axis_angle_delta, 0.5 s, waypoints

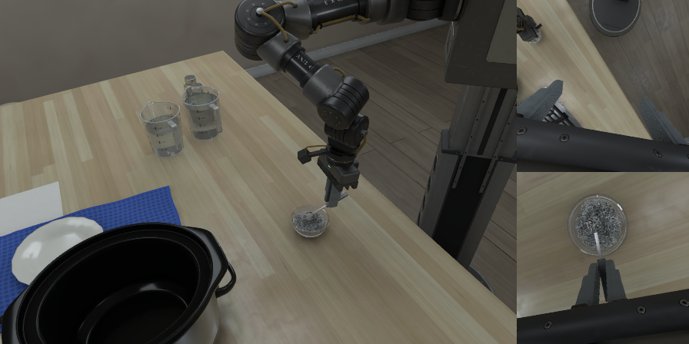R 351 -384 86, 9 -8 -99, -79 -61 -2, 11. L 388 -43 542, 0 0 -100, 0 100 0, 110. Camera 1085 -292 797, -72 -27 -65, -31 95 -5

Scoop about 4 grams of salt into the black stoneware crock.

right position: -0.6 0.2 -1.3; rotation: -0.84 -0.54 0.04 13.5; gripper: 0.0
left position: -0.3 -0.2 0.1; rotation: 0.23 -0.92 0.31 0.2
